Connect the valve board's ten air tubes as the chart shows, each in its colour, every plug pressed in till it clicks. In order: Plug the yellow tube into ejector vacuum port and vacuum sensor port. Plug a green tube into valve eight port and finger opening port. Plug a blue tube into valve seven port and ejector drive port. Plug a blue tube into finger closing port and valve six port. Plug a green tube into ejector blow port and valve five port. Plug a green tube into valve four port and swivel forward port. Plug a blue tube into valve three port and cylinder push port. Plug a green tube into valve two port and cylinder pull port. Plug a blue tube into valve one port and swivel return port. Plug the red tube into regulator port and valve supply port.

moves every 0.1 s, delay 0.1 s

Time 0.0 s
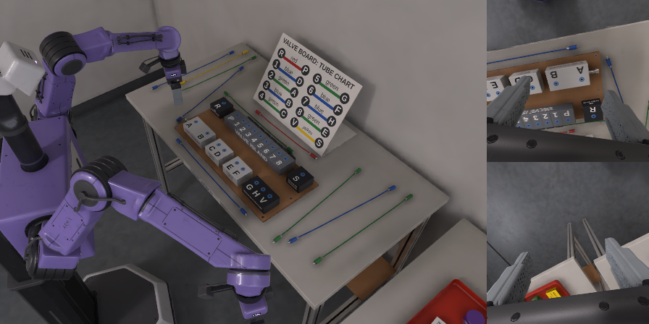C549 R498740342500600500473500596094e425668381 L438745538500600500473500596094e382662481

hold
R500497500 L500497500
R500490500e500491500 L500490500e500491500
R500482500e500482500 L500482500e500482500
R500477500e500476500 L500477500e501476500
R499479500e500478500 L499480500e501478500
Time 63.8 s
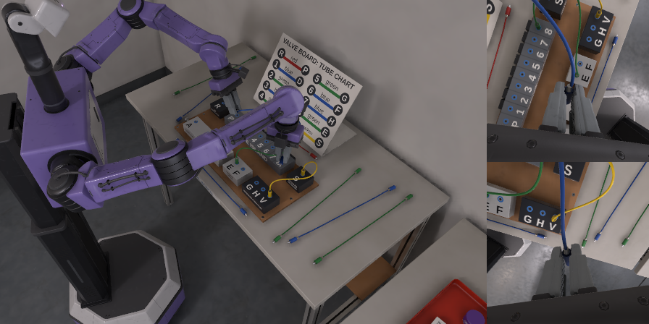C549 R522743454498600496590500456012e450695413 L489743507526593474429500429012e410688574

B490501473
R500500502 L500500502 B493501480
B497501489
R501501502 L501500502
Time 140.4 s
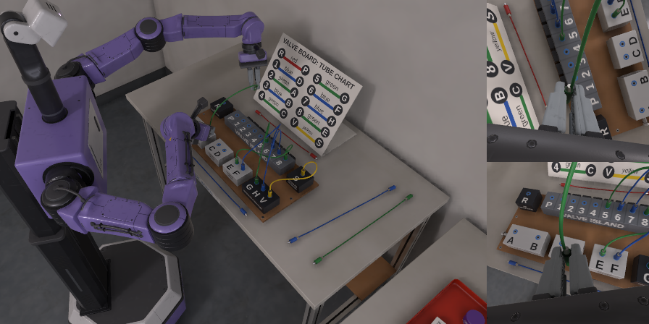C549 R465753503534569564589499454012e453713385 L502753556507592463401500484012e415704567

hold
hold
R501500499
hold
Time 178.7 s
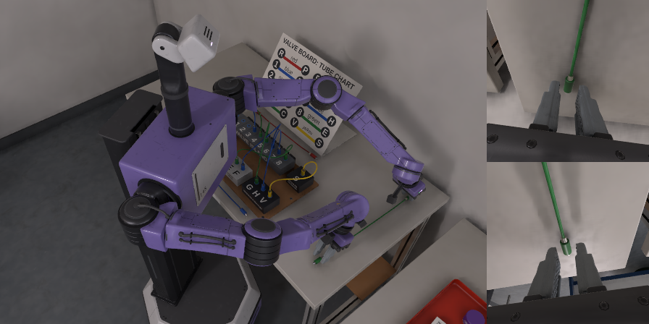C549 R553803409468592477558500418024e505723378 L636803467533592522446499584024e558719504

hold
hold
hold
hold
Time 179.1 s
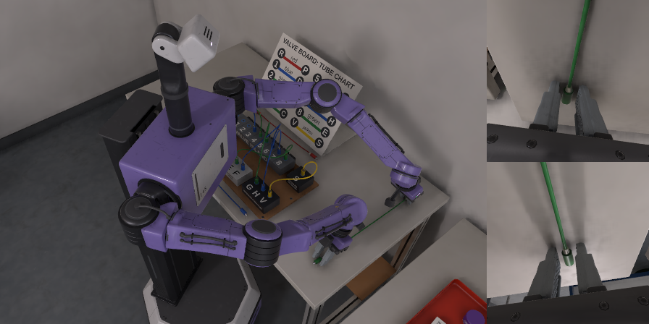C549 R553805410468592477558500418024e505724379 L636806467533592522446500584024e558721504

R500501500500500500477 L500500500500501500477
hold
L500500500
L500500500500500500500
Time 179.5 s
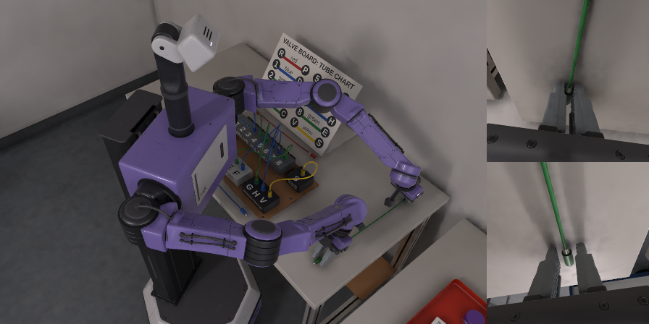C549 R553805410468592477558500418024e505724379 L636806467533592521447500585012e558721504

hold
hold
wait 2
R500495500 L500494500
R500484500 L500484500
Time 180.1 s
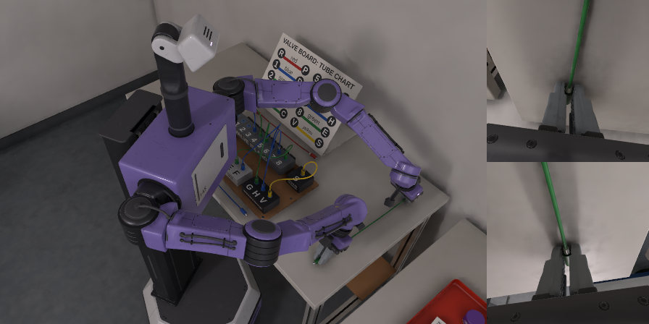C549 R553805410468592477558500418012e505724379 L636805467533592521447500585012e558721504

R500468500501500499500 L500468499
R500452501 L499452499499499501500
R500439501502500497500 L498438498499499502500
R500429502503500496500 L497429497498498503500
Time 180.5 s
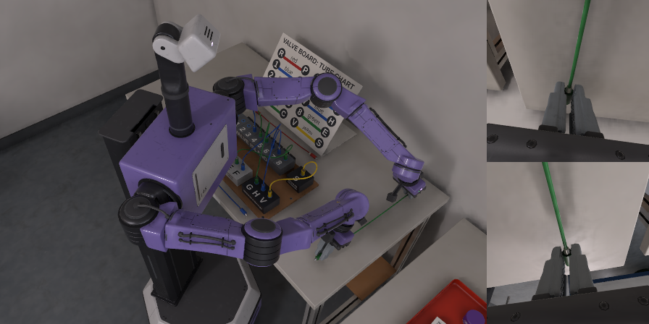C549 R553794410470593478558500418012e505717375 L636794467533592521446500584012e558714507

R501423503505501494500 L496424496497498505500
R500421504506501493500 L496421495496497506500
R501421506507501490500 L493421492495496507500
R502423508509502487500 L491423488494495509500
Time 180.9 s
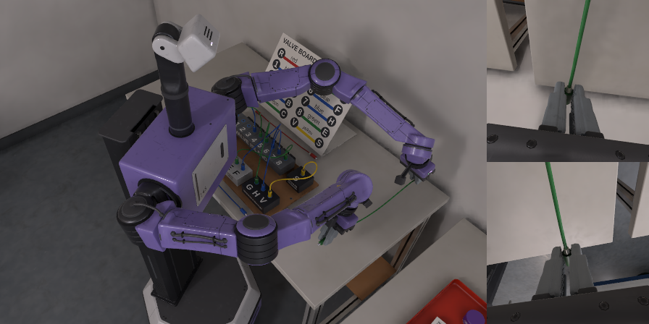C549 R553772411476596483557500418012e501704369 L635772466528594518444500583012e557703509

R503431511512502483500 L487431484492494511500
R504442514514502481500 L484442479491494513500
R505455516515502479500 L482455476490493514500
R506465517515502478500 L482465474489493514500
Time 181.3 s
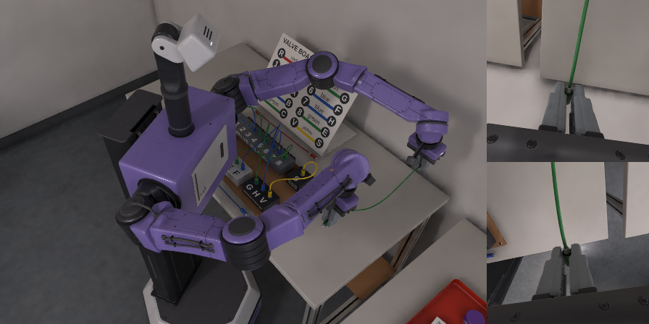C549 R554753415494600496556500417012e495697361 L631753461515598512439500579012e555697504

R507473518515502477500 L481474474488493514500
R507479519516502476500e486516469 L481480474488493514500
R506483519516502476500e486522469 L480484474487493514500
R506486519516503476500e487524472 L480487473487493513500
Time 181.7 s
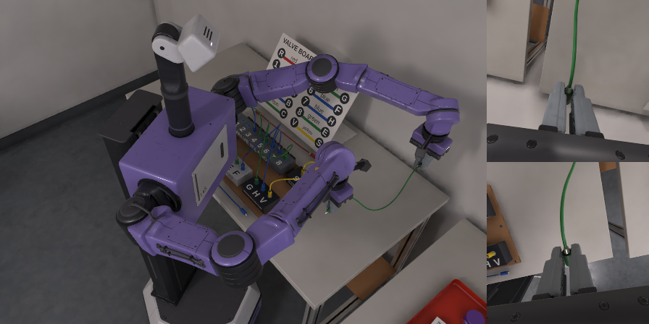C549 R556746420518598511554499416012e491700352 L625746453501600500433500575012e554696499

R506489519516503476500 L480490473487492513500
R506491519515503476500 L480492472487492513500
R506493520515502476500 L480494473487492513500
R506494520515502476500 L481495473486493512500
